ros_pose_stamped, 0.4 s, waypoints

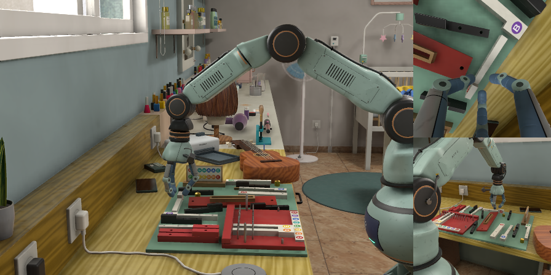R 589 -48 53, 6 6 -100, 100 0 6, 31, tips 0 -23 146, 20 12 147, -21 12 147. Base. Camera 371 1483 521, 8 -98 -20, -100 -8 -1
pose: {position: {x: 0.5888, y: -0.0485, z: 0.0530}, orientation: {x: -0.705, y: -0.708, z: -0.040, w: 0.001}}
gripper: {position: 0.0309}
thumb: {thumb_x: 0.0000, thumb_y: -0.0231, thumb_z: 0.1465}
index: {index_x: 0.0203, index_y: 0.0120, index_z: 0.1469}
middle: {middle_x: -0.0206, middle_y: 0.0118, middle_z: 0.1469}
base: {forward: 0.0000, left: 0.0000, turn_left: 0.000}

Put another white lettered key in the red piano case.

pose: {position: {x: 0.5815, y: -0.0812, z: 0.0650}, orientation: {x: -0.706, y: -0.707, z: -0.040, w: -0.037}}
gripper: {position: 0.0304}
thumb: {thumb_x: 0.0000, thumb_y: -0.0233, thumb_z: 0.1466}
index: {index_x: 0.0203, index_y: 0.0118, index_z: 0.1470}
middle: {middle_x: -0.0201, middle_y: 0.0117, middle_z: 0.1466}
base: {forward: 0.0002, left: -0.0003, turn_left: 0.000}
